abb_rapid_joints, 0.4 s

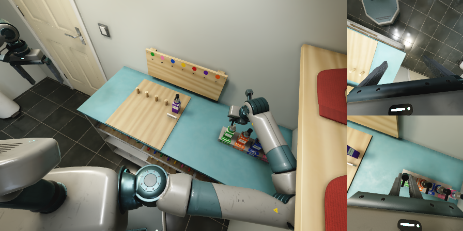R joints 85 110 -73 117 -94 80 29, 385 -677 207, 38 -14 -92, -36 -93 -1, 23. L joints 118 41 -103 86 -70 97 -136, 639 288 307, 0 0 -100, 0 100 0, 128. Torso joints 702. Base. Camera -26 -279 894, 56 -9 -82, -11 -99 4
T_ROB_R: MoveAbsJ [85.5,109.9,-72.6,116.7,-93.7,80.0,28.8], vmax, fine, tool0;
T_ROB_R: g_MoveTo 22.7;
T_ROB_L: MoveAbsJ [118.0,41.3,-102.7,86.2,-69.6,97.4,-136.1], vmax, fine, tool0;
T_ROB_L: g_MoveTo 128.0;
Set_torso [702.2];
Set_base [0.0,0.0,0.0];

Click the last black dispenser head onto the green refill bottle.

T_ROB_R: MoveAbsJ [84.4,113.0,-76.5,117.0,-95.5,75.0,28.5], vmax, fine, tool0;
T_ROB_R: g_MoveTo 0.0;
T_ROB_L: MoveAbsJ [118.0,41.3,-102.8,86.1,-69.7,97.4,-136.1], vmax, fine, tool0;
Set_base [0.0,-0.1,0.0];
